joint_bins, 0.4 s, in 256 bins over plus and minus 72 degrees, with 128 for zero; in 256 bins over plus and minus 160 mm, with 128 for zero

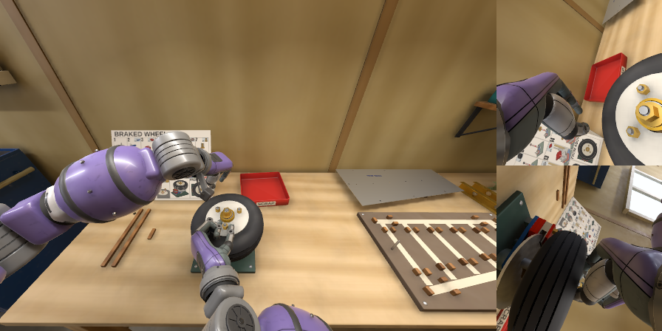R joints 43 13 -71 127 -43 -73 -23, 427 63 989, 91 -33 -24, 35 93 5, 8, tips 15 30 124, 15 63 126, 6 43 74, -10 41 66. L joints 89 41 -64 115 40 -75 21, 555 95 1029, 33 23 -92, -75 65 -11, 9, tips 15 -30 125, 15 -64 125, 6 -44 74, -10 -40 66. Torso joints 454. Base. Head 0 34. Camera 165 0 1358, 83 0 -56, 0 -100 0

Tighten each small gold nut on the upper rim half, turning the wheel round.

146 165 129 137 175 181 125 23 128 128 128 128 128 128 128 128 128 128 128 128 128 128 128 128 128 128 128 24 128 128 128 128 128 128 128 128 128 128 128 128 128 128 128 128 128 128
